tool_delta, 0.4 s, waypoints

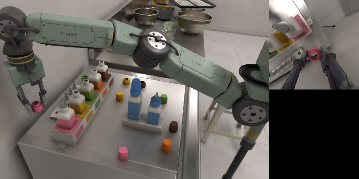R -287 414 481, 0 100 0, -75 0 -66, 34. Base. Camera 538, 3 58 81, 100 -5 0

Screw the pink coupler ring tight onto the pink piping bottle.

R531472434500500490494 B500500500
